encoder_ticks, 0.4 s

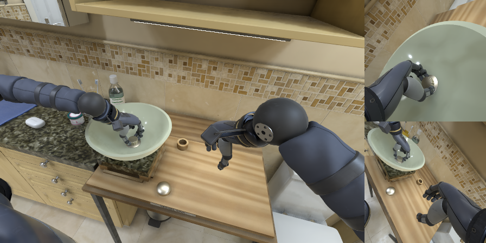R joints 115 65 -86 125 101 -70 21, 427 -176 1133, 0 0 -100, 73 68 0, 47, tips 15 15 124, 21 78 125, 4 78 125, -13 79 122, -27 80 110. L joints 101 55 -99 129 63 -68 63, 471 152 992, -1 1 -100, -95 30 1, 27, tips 24 -27 123, 23 -70 125, 4 -68 124, -10 -40 62, -21 -39 57. Torso joints 671. Camera 107 -207 1481, 72 31 -62, 44 -89 7
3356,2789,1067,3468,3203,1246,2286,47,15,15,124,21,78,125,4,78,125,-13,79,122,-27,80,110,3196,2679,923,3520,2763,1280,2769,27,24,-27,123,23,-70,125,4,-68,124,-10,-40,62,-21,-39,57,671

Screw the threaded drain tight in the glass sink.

3358,2783,1068,3466,3203,1244,2290,47,15,15,124,21,78,125,4,77,125,-13,79,122,-27,81,110,3183,2734,929,3406,3108,1471,2075,0,14,-66,105,21,-45,117,6,-50,117,-10,-40,58,-21,-40,53,670
